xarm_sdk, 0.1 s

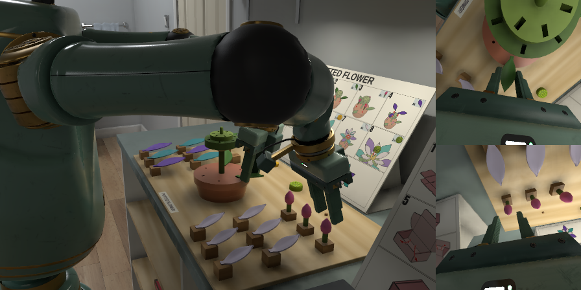R 512 -289 89, 30 0 -95, -1 100 0, 36. L 470 -63 78, -13 20 -97, 86 52 -1, 29. Base. Camera 97 -823 434, 34 88 -32, 93 -36 -1
right.set_servo_cartesian([512.3, -289.0, 88.6, -179.9, 17.3, -179.3])
right.set_gripper_position(275)
left.set_servo_cartesian([469.8, -62.7, 77.7, -179.4, -13.6, 120.9])
left.set_gripper_position(226)
base.move(0.0, 0.0, 0.0)

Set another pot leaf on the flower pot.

left.set_servo_cartesian([469.9, -62.1, 75.1, -179.4, -14.1, 121.4])
left.set_gripper_position(318)
